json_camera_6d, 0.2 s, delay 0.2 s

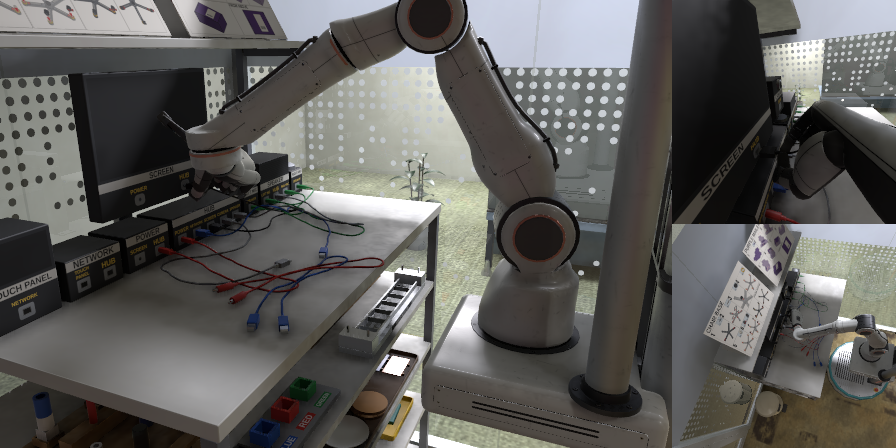R -288 -70 1222, -50 55 67, 48 -46 74, 0, tips 25 55 154, 27 74 156, 9 64 89, -14 61 79, -31 60 72. Base. Camera 415, -1 -95 -30
{"arm": {"position": [-0.288, -0.070, 1.222], "rotation": [-0.719, -0.695, 0.034, 0.483, -0.464, 0.743], "gripper": 0.000, "thumb": [0.025, 0.055, 0.154], "index": [0.027, 0.074, 0.156], "middle": [0.009, 0.064, 0.089], "ring": [-0.014, 0.061, 0.079], "little": [-0.031, 0.060, 0.072]}, "base": [0.000, 0.000, 0.000]}

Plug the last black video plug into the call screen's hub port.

{"arm": {"position": [-0.285, -0.070, 1.220], "rotation": [-0.717, -0.696, 0.026, 0.483, -0.470, 0.739], "gripper": 0.000, "thumb": [0.026, 0.068, 0.148], "index": [0.029, 0.062, 0.149], "middle": [0.009, 0.064, 0.089], "ring": [-0.014, 0.060, 0.080], "little": [-0.031, 0.060, 0.072]}, "base": [0.000, 0.000, 0.000]}
